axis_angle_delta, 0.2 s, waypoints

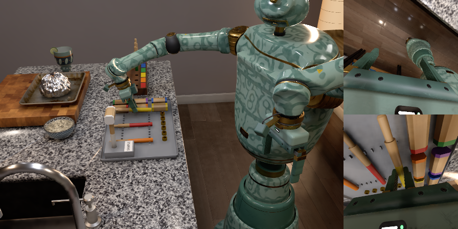R 486 -383 50, -30 7 -95, -29 -96 2, 17. L 297 402 273, 0 0 -100, 0 -100 0, 110. Base. Camera 776 964 837, -28 -81 -52, -94 34 -2

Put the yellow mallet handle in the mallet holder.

right position: 0.2 -1.6 3.1; rotation: -0.58 -0.73 -0.35 8.6; gripper: 0.0
left position: 0.0 0.0 0.0; rotation: -0.06 -0.99 0.15 0.2
base: 0.0 0.0 0.0
